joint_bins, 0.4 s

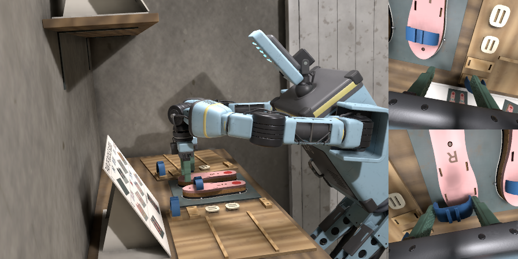R joints 122 24 -79 85 88 -100 59, 573 -111 85, 1 0 -100, -3 100 0, 69. L joints 133 20 -91 69 98 -95 50, 620 123 117, 0 0 -100, 0 100 0, 70. Torso joints 305. Base. Camera 793 1574 559, -14 -97 -19, -99 16 -6

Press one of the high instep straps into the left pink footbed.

127 122 127 129 127 129 136 141 125 133 119 86 126 132 80 163 127 128 128 128
